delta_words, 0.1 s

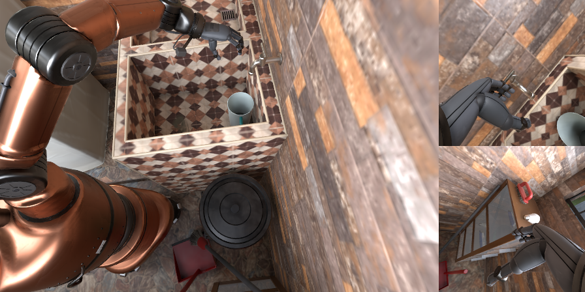R -202 423 -216, 0 100 0, 79 0 -62, 81, tips 13 -10 103, 18 89 104, 3 90 105, -11 90 102. L -3 536 505, 32 95 -2, -95 32 -2, 57, tips 12 -4 105, 18 -74 105, 3 -75 105, -11 -75 102. Camera 987, -6 94 34, 100 6 0

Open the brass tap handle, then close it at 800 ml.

R right 0 L right 22 up 31 away 8 tipaway 1 open 2t500500500i500498500m500500500r500500500
